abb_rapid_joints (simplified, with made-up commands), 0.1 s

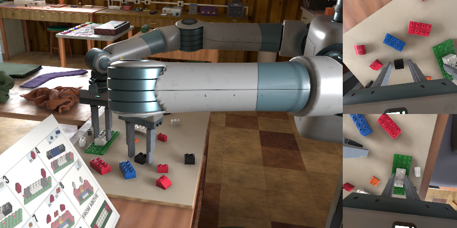R joints 90 -1 -102 53 -83 79 -41, 730 46 39, 1 1 -100, 100 7 1, 30. L joints 93 30 -105 106 88 -76 151, 568 116 30, 0 0 -100, 96 -26 0, 58. Torso joints 629. Base. Camera 254 974 580, 23 -89 -41, -96 -26 3
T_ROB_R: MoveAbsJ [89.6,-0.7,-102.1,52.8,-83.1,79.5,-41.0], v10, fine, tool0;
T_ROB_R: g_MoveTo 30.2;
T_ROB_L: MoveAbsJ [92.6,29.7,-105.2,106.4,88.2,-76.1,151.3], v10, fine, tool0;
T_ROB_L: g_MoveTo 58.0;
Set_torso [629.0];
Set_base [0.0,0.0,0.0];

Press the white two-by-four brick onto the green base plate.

T_ROB_R: MoveAbsJ [89.6,-0.6,-102.2,53.1,-83.2,79.4,-40.7], v20, fine, tool0;
T_ROB_R: g_MoveTo 0.0;
T_ROB_L: MoveAbsJ [92.8,29.8,-105.2,106.8,88.2,-76.2,151.6], v20, fine, tool0;
Set_base [0.1,-0.1,0.0];
